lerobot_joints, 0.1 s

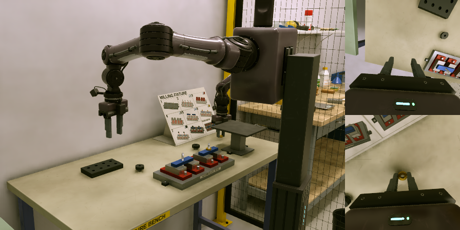R joints 75 65 -120 74 -46 5 134, 419 -486 880, 0 0 -100, -52 -86 0, 24. L joints 115 67 -125 98 -77 8 120, 462 390 1109, 0 0 -100, 0 -100 0, 48. Torso joints 907. Base. Camera -382 1336 1500, 51 -82 -25, -85 -53 1
{"right_j1.pos": 75.1, "right_j2.pos": 65.1, "right_j3.pos": -120.4, "right_j4.pos": 74.3, "right_j5.pos": -45.6, "right_j6.pos": 4.7, "right_j7.pos": 133.9, "right_grip.pos": 22, "left_j1.pos": 115.2, "left_j2.pos": 66.6, "left_j3.pos": -125.1, "left_j4.pos": 98.4, "left_j5.pos": -76.9, "left_j6.pos": 7.7, "left_j7.pos": 119.6, "left_grip.pos": 44, "t1.pos": 906.7, "forward.pos": 0.0, "left.pos": 0.0, "turn_left.pos": 0.0}

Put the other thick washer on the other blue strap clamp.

{"right_j1.pos": 80.2, "right_j2.pos": 69.6, "right_j3.pos": -118.7, "right_j4.pos": 79.7, "right_j5.pos": -51.9, "right_j6.pos": 3.0, "right_j7.pos": 133.0, "right_grip.pos": 0, "left_j1.pos": 115.2, "left_j2.pos": 66.6, "left_j3.pos": -125.1, "left_j4.pos": 98.5, "left_j5.pos": -77.0, "left_j6.pos": 7.6, "left_j7.pos": 119.6, "left_grip.pos": 44, "t1.pos": 906.7, "forward.pos": -0.1, "left.pos": 0.1, "turn_left.pos": 0.0}
